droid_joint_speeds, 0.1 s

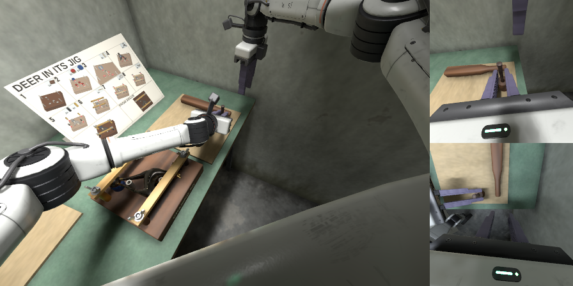R joints 101 25 -118 43 -66 82 -23, 629 -297 165, 0 0 -100, 61 -79 0, 39. L joints 69 -3 -100 67 -164 36 72, 605 -202 77, 66 -53 -53, -62 -78 0, 19. Torso joints 370. Base. Head -18 53. Camera 140 -22 550, 57 -18 -80, -30 -95 0

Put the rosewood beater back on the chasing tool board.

[0.00, 0.00, 0.00, 0.00, 0.00, 0.00, 0.00, 0.69, 0.00, 0.00, 0.00, 0.00, 0.00, 0.00, 0.00, 0.80, 0.000, 0.000, 0.000, 0.00, 0.00, 0.00]
